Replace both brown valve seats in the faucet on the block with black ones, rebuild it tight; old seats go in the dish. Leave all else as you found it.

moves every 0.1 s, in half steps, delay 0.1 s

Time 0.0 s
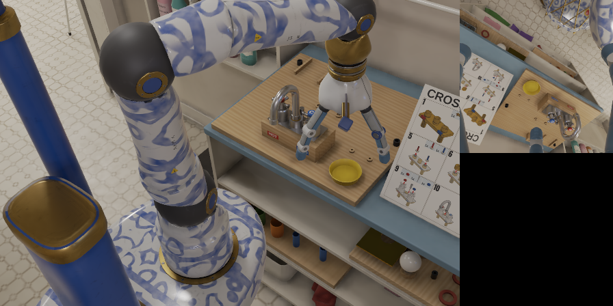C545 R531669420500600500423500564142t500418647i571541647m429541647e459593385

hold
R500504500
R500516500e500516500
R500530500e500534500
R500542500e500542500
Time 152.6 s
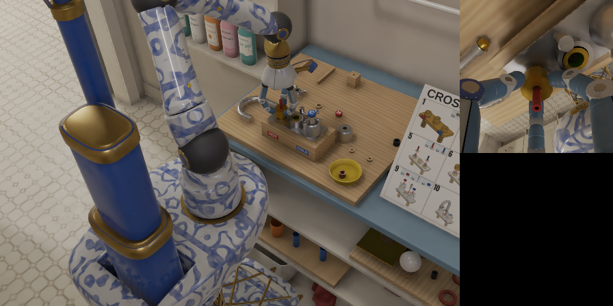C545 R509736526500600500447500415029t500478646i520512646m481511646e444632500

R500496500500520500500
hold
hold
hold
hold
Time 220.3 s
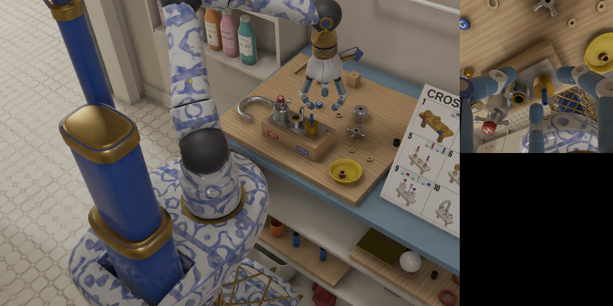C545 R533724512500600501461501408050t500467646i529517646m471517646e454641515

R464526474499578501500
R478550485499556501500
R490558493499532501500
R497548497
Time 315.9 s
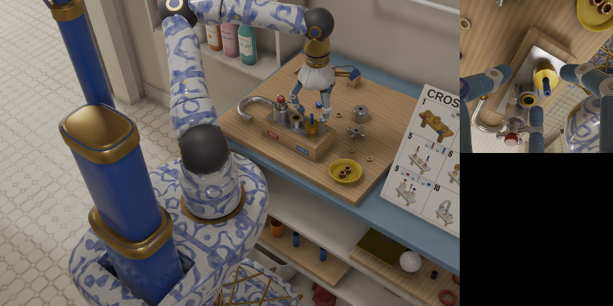C545 R534727512499600500443500418064t500460646i535520647m465520646e455656527

R544508529501412499500
R544516529501412499500e542482488
R543522530501412499500e542490491
R542528529501412499500e544492492
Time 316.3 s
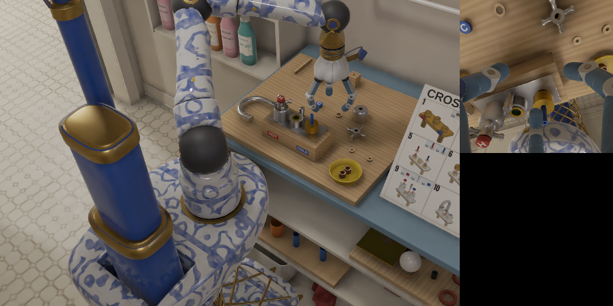C545 R543729519499600500507500400067t500459646i536520647m464520646e465652525

R543530527501412499500e545494493
R542532529501412499500e547500495
R542536529501412499500e547504495
R542538529501412499500e551510496
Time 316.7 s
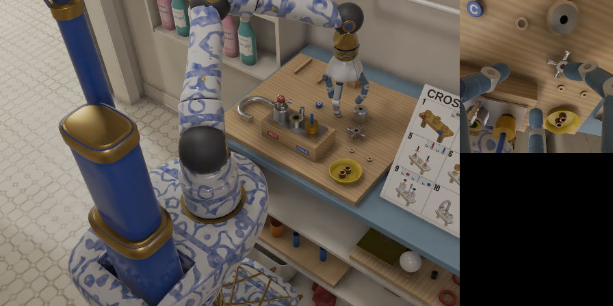C545 R553736526499600500568500427067t500459646i536521647m464520646e476652524

R544538529501412499500e549514498
R540536527501420499500
R537530525501430499500
R529522519501450499500
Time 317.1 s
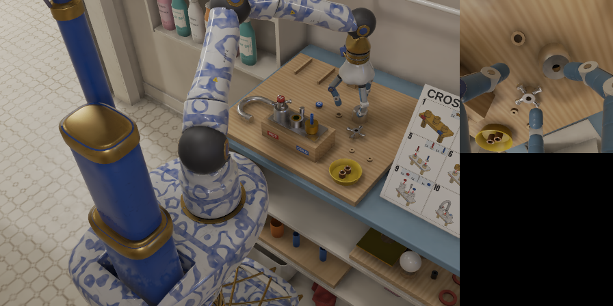C545 R562744532499600499598500482067t500459646i536521647m464520646e486656523

R520514514501468499500
R510506507500484500500
hold
hold
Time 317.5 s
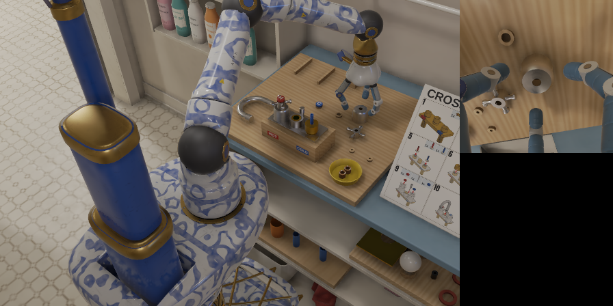C545 R566746534500600499600500504067t500459646i536521647m464520646e490657523

R500510500501500499500t500502500i497499500m502499500
R500520500503500500500t500505500i495498500m504498500
R500524500
R500524500t500505500i496497500m504498500
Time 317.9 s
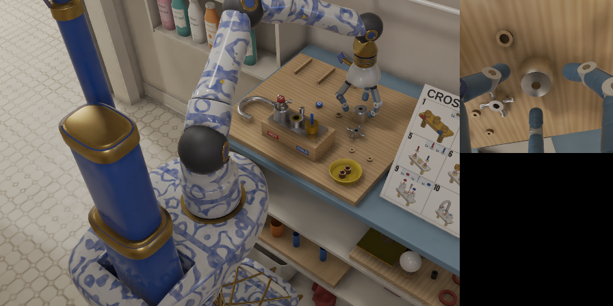C545 R566749534500600501600500504061t500462646i533519647m466519646e490658523

R499516499t500505500i496497500m504498500
R501508499t500505500i496497500m504498500
Rt500505500i495498500m504498500
R500500500t500504500i495498500m504498500
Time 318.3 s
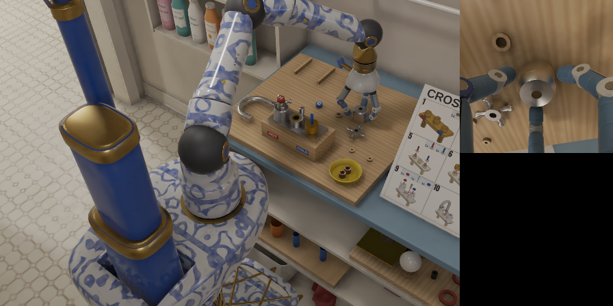C545 R566753534500600501600500504050t500468646i529516647m470517646e491659524

Rt500504500i495498500m504498500
Rt500505500i496497500m504498500
Rt500502500i499499500m504498500
Rt500502499i496497498m503498499
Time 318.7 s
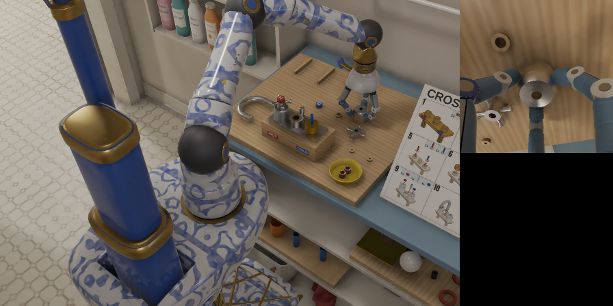C545 R566752534500600501600500504042t500472647i525515647m474515647e491659524

Rt500507497i490494496m509495497
R500496500t500513495i484490493m515491494
R499476499t500513495i483490492m516491493e489494500
R494454494i484491493
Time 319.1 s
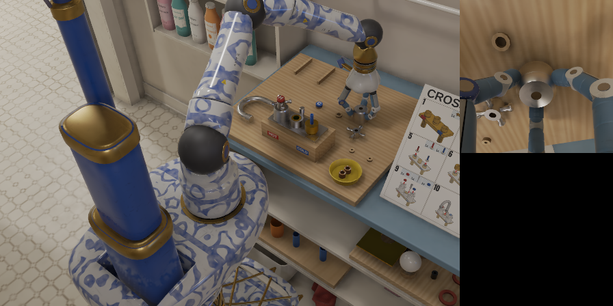C545 R566750534500600501600500504039t500473646i523513646m475514646e490658524

R480432486
R463418475
R440414459
R424418446e420426453
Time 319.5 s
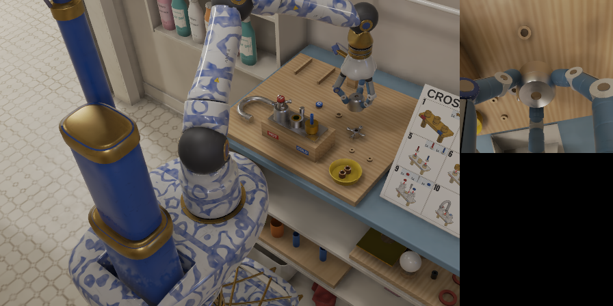C545 R558734529500600501600500504039t500473646i523513646m475514646e480646517

R410426438e411428442
R404440435499502501500e411434431
R407458435e418444427
R415474441e429458432
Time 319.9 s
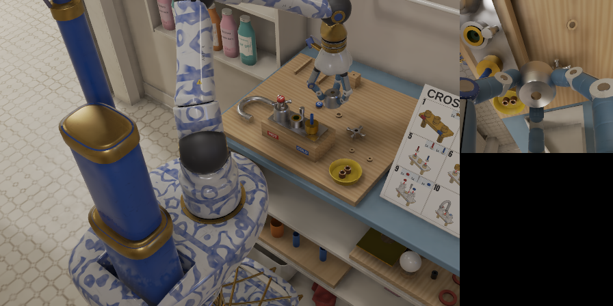C545 R538721515501600502600499503039t500473646i523513646m475514646e461631502

R437492456
R460504473
R481504488m515490493
R493500496
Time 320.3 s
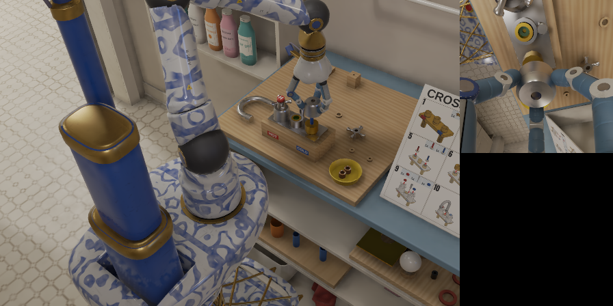C545 R528720508500600502600500503039t500473646i523513646m475514646e453627494

hold
R500500500499500501500
hold
hold
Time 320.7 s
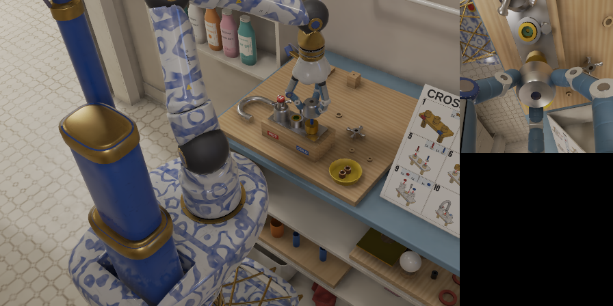C545 R528720508500600501600500503039t500473646i523513646m475514646e453627495

R501514501499500499500
R501530501
R503540500
R501542499
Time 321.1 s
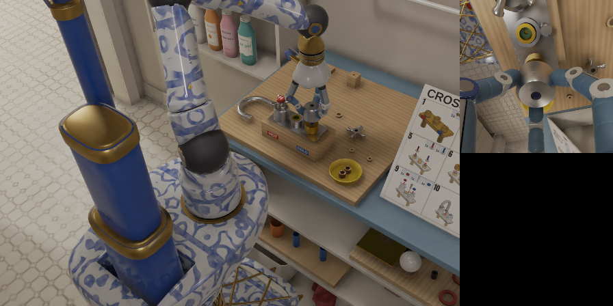C545 R528726508500600500600500503039t500473646i523513646m475514646e455628497

R500534500
R499522501500500500500
R500510500
hold
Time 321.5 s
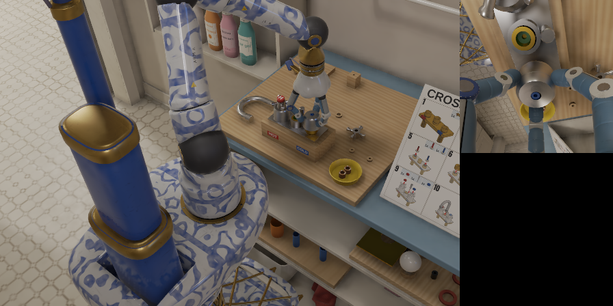C545 R528732508500600500600500503039t500473646i523513646m475514646e457629499

R499500499
hold
R500500500
R501512501
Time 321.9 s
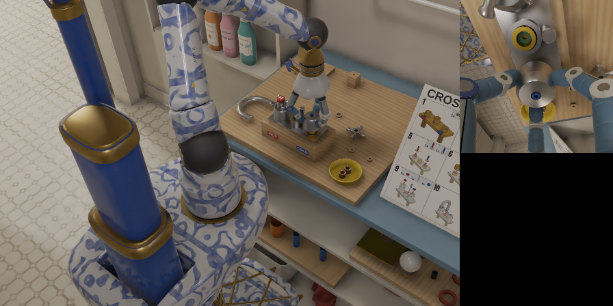C545 R528732508500600500600500503039t500473646i523513646m475514646e457629499

R501522501
R500522500
R500518497
hold
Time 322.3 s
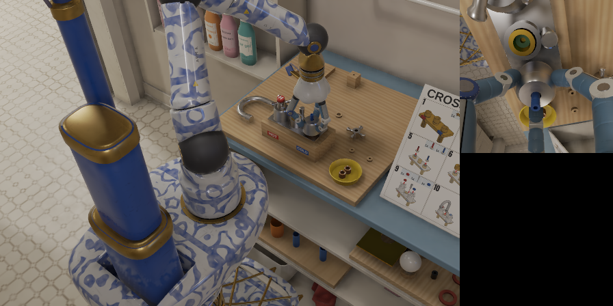C545 R528737508500600500600500503039t500473646i523513646m475514646e459630501

R500502500
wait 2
Rt500510497i488494496m511492495
Rt500503499i496498499m504497499
Rt500499500i501500500m500501500
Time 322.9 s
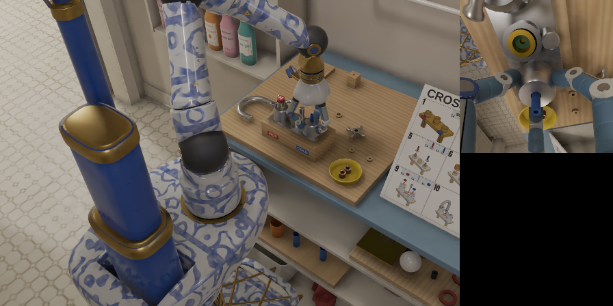C545 R528737508500600500600500503040t500472646i523514646m475514646e460630501

Rt500499500i501500500m499501500
R500500500t500498500i502501500m499501500
Rt500498500m498501500
Rt500495500i505503500m496502500
Ri505503500m496502500
Rt500496500m498502500
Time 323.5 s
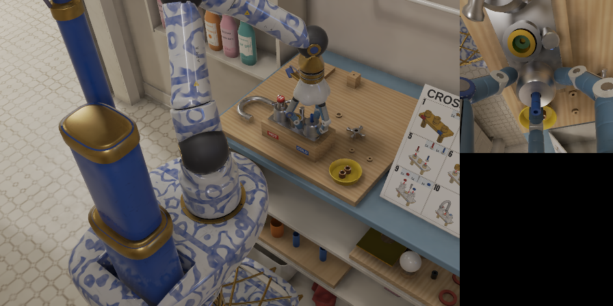C545 R528737508500600500600500503051t500466646i528517647m470517647e460630501

Rm499501500
R500496500
R500476500i501500500
R500454500
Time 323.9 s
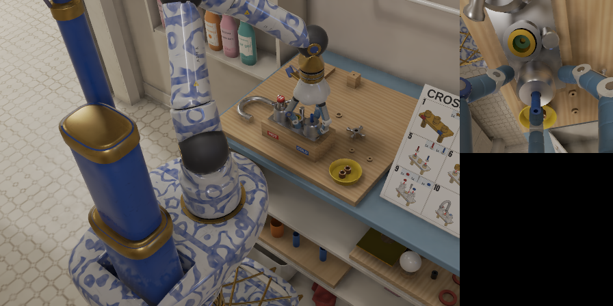C545 R528735508500600500600500503055t500464646i530518647m469518647e459630500

R500442500e476490479
R506440500500504500500
R527458504503516500500
R551482507507528501500
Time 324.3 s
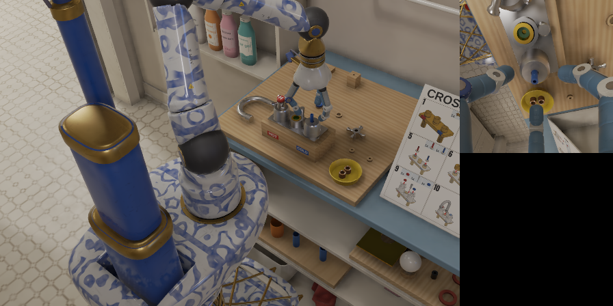C545 R530723509500600501600500497055t500464646i531517647m469518647e456628497

R577512513509538503500
R589538514511542503500
R591562512511540503500e595552560
R579576510509532503500
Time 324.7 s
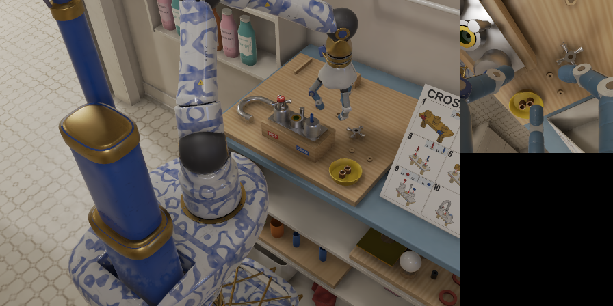C545 R548730512499600508595504468055t500464646i531517647m469518647e474636508

R562582507507524501500
R545580505506518500500
R527562504504510499500
R514540503
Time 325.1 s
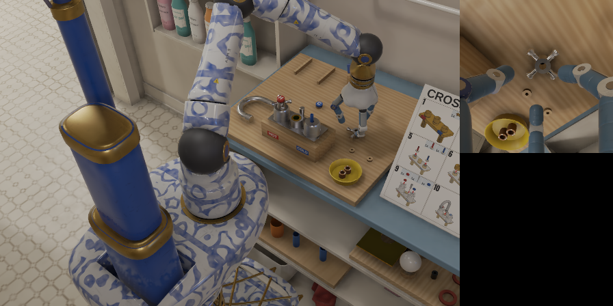C545 R559747513498599511589507456055t500464646i531517647m469518647e488647515

R506520500503502497500
hold
hold
hold
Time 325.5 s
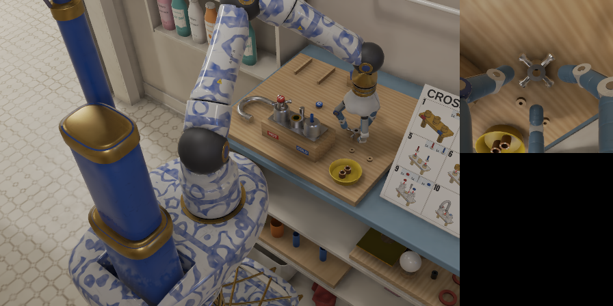C545 R560749513499599512589506455055t500464646i531517647m469518647e489648515

R501510501t500502500i497499500m502499500e503510508
R500522500t500505500i495498500m504498500
R500526500i495498500
R500524500t500505500i496497500m504498500
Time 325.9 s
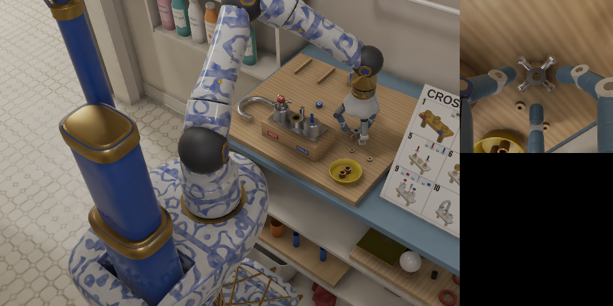C545 R560753513499599512589506455047t500468646i527516647m472516647e491650517

R499516501t500505500i496497500m504497500
R500508500t500505500i496497500m504497500
Rt500505500i495497500m504497500
Rt500504500i495497500m504498500
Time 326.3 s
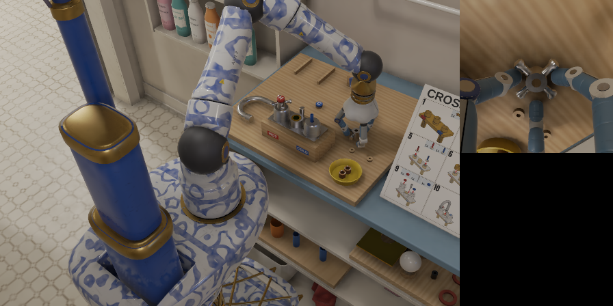C545 R560756513499599512589506455036t500475646i522513647m477513646e491651517

Rt500504500i495497500m504498500
Rt500504500i495497500m504498500
Rt500504500i495497500m504498500
Rt500505500i499500500m504498500
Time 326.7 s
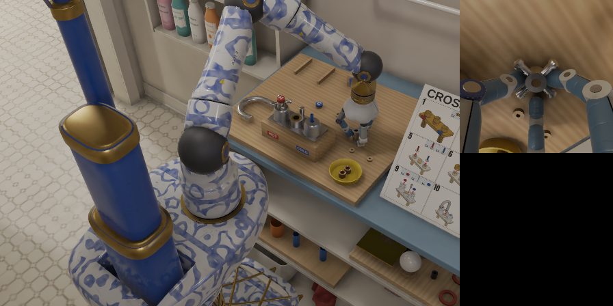C545 R560756514499599513589506455026t500479647i517510647m481511647e491651517

Rt500499500m504498500
Rm504498500
Rm504498500
Rm504497500
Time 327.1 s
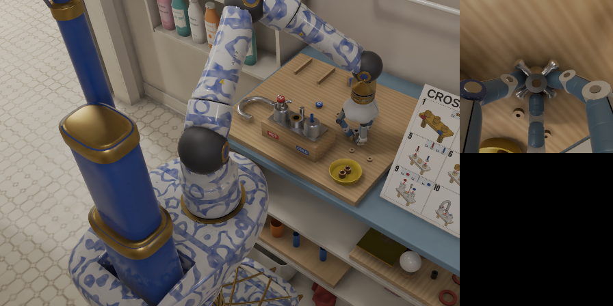C545 R560756513499599513589506455023t500478647i517511647m486508647e491651517

Rm504497500
Rm504497500
Rm505498500
Rm505498500
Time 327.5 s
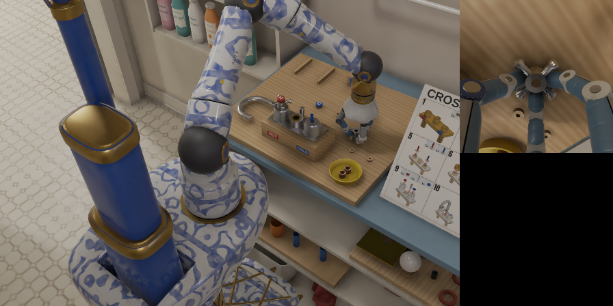C545 R560756514499599513589506455020t500478647i517511647m490505647e492651517

Rm505497500
Rt500501500i499498500
Rt500506498i493495497m506497496
Rt500510496i488492493m510495492
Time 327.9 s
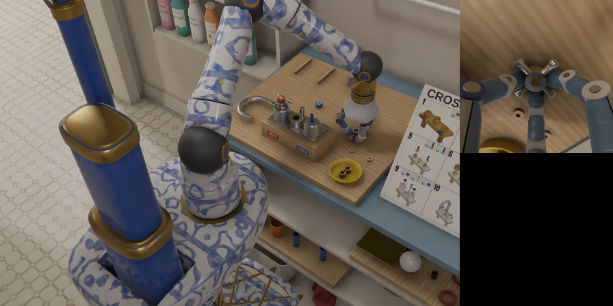C545 R560756513499599513589506455015t500479647i517510647m495503647e491651517

Rt500508497i489494495m508496494
R499496499t500508496i489493494m508495494
R496480499i490493495m507495495
R491462497
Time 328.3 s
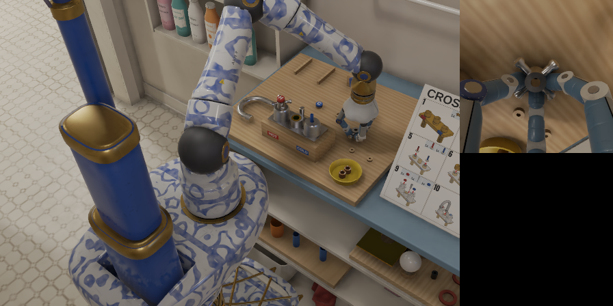C545 R559754513500599513589506455012t500480646i515509646m496502645e491650517

R479448493t500508497
R466436489e453462480
R449426484t500510496i489492494m509495494e437452470
R435420481t500511495i488491493m511494493e424442458
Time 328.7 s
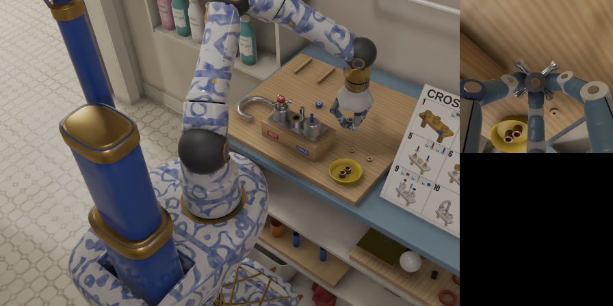C545 R552740511500599513589506455012t500480646i514509646m496502645e480640511

R425420477t500512495i486490492m512493492e415440447
R422426475e414448439
R426438476e421462444
R436452480497498503500m511493492e431478456
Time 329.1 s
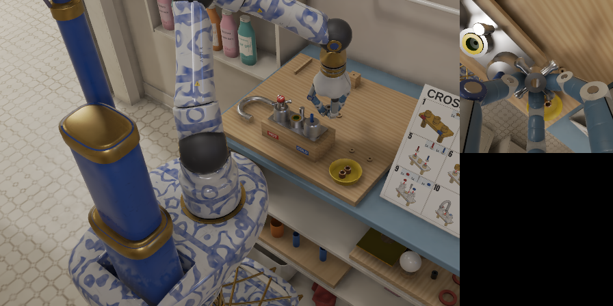C545 R536724506500599513589506455012t500480646i514509646m496502645e461629498

R453468485e450490477
R469482489
R484492496
hold
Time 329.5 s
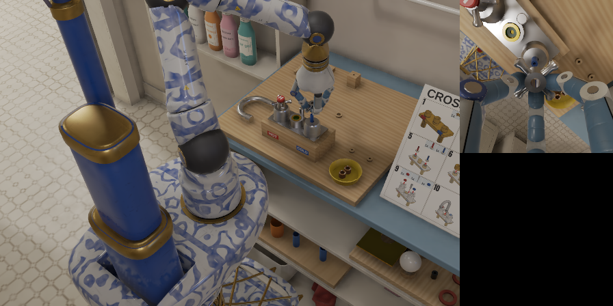C545 R528720503499599512589506456012t500480646i514509646m496502645e453627495

hold
hold
R501514499520500505500
R503530497537500508500
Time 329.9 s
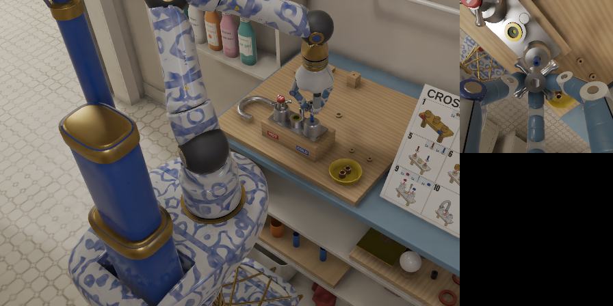C545 R528721504497598518589510456012t500480646i514509646m496502645e456626492

R504528496534500505500
R500520500523500502500t500513494i487489492m510493493
R499512501511500500500
R501506501
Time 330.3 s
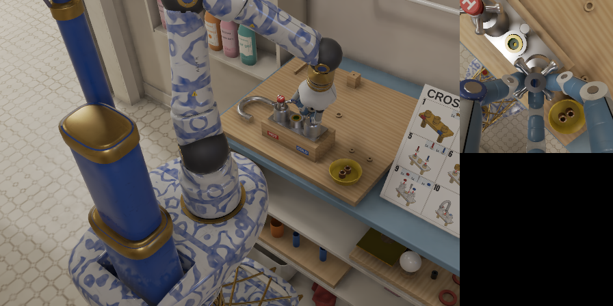C545 R528726504495593535589520459012t500480646i514509646m496502645e464621480

Rt500511495i489491493m508495495
R500500503t500509496i492492495m505496497
R500500503
R500500506
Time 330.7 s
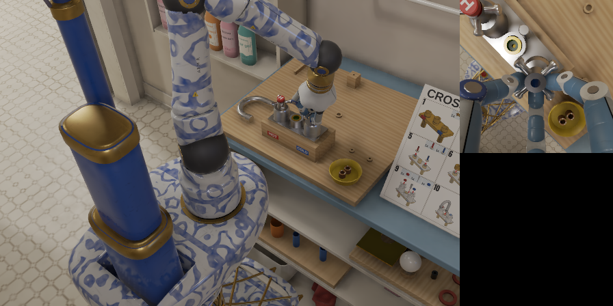C545 R528726505495593535589520459012t500480646i514509646m495502645e465621480

R500500506492500500500
R499500504482500499500
R499500504476500499500t500510496i490490494m507495496
R499500504476500499500i491491494
